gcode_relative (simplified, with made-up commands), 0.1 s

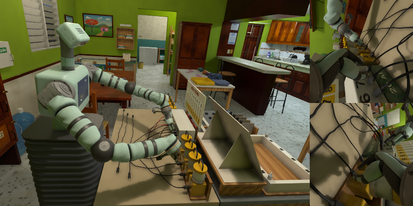R 606 -216 61, 42 -1 -91, 2 100 0, 13, tips 14 21 104, 13 56 105, 6 37 57. L 607 -45 134, 42 2 -91, -3 100 0, 13, tips 13 -22 104, 13 -56 106, 6 -38 56. Base. Camera 390 -948 676, 10 92 -37, 99 -8 6

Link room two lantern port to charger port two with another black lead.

T1 G91 G1 X-13.3 Y0.3 Z12.0 A-0.1 B0.0 C-3.7 S12.9
T1 M100 (middle) 0.0 0.2 3.1
T2 G91 G1 X-14.7 Y16.8 Z8.8 A0.0 B-0.1 C3.8 S12.6
